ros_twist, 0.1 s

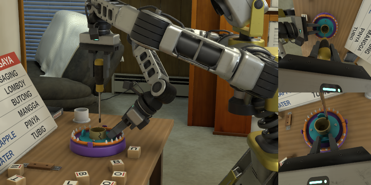R 429 -11 51, 72 -15 -68, -20 -98 0, 26. L 470 -33 234, 1 -2 -100, 94 -33 2, 32. Base. Camera 366 1322 522, -1 -97 -25, -100 1 1

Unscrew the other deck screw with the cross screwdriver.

right_twist: {linear: {x: 0.000, y: 0.000, z: 0.000}, angular: {x: 0.00, y: 0.00, z: 0.00}}
right_gripper: {position: 0.016}
left_twist: {linear: {x: -0.004, y: -0.050, z: -0.004}, angular: {x: 0.06, y: -0.04, z: -1.91}}
left_gripper: {position: 0.022}
cmd_vel: {linear: {x: 0.000, y: 0.000}, angular: {z: 0.00}}
